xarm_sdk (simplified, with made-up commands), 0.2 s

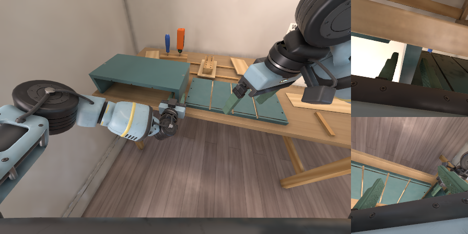R 468 -196 192, 16 6 -98, -35 94 0, 110. L 676 -12 52, 96 -26 0, 26 96 1, 45. Base. Head 0 50. Camera 227 0 422, 64 0 -77, 0 -100 0
right.set_servo_cartesian([468.1, -196.1, 192.0, 179.7, 10.0, -159.6])
right.set_gripper_position(850)
left.set_servo_cartesian([676.3, -12.3, 51.9, 60.8, 89.5, 45.5])
left.set_gripper_position(346)
base.move(0.0, 0.0, 0.0)
head.move(0.1, 50.0)

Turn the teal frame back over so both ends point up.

right.set_servo_cartesian([467.9, -196.2, 191.6, 179.7, 10.0, -159.6])
left.set_servo_cartesian([681.3, -13.3, 51.9, 76.5, 89.5, 61.2])
base.move(0.2, 0.0, 0.0)
